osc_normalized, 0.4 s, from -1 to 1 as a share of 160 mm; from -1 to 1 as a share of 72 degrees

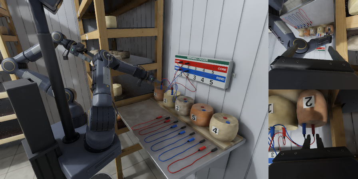R 687 -86 1054, 77 -38 -50, 44 90 -1, 19. L 231 105 1292, 52 -63 -58, 77 64 -1, 110. Base. Camera -213 -681 1404, 67 65 -36, 68 -73 -5

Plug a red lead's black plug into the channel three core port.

[-0.446, -0.089, 0.173, 0.029, 0.052, -0.008, 0.53, -0.003, 0.000, 0.001, 0.000, 0.000, 0.000, -1.00, 0.000, 0.000, 0.000]
